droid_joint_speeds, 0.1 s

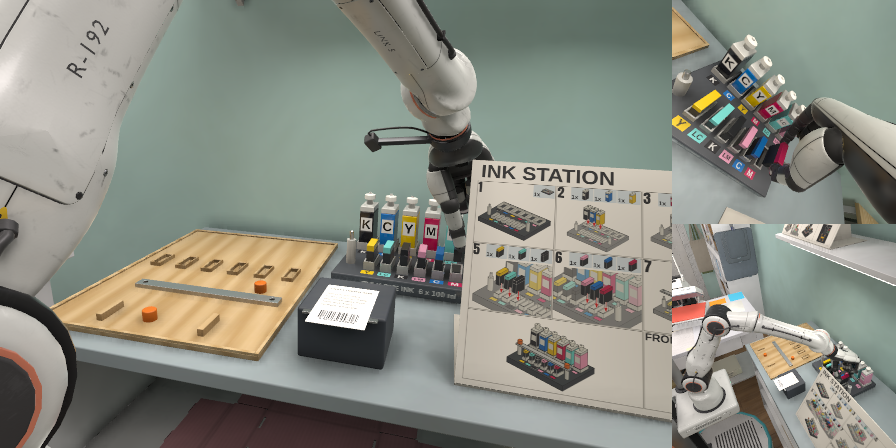R joints 24 26 91 -5 28 -36, 715 -290 111, -2 -29 -96, 100 -3 -1, 23, tips 21 35 176, 22 95 178, 9 64 89, -15 60 80, -31 59 73. Torso joints 472. Base. Camera -72 -251 347, 93 23 -28, 24 -97 2

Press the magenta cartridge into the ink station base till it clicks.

[0.02, 0.05, 0.02, 0.06, -0.08, -0.03, 0.94, 0.000, 0.000, 0.000, 0.000, 0.000, 0.000, 0.000, 0.000, 0.000, 0.000, 0.000, 0.000, 0.000, 0.000, 0.000, 0.000, 0.000, 0.000, 0.00]
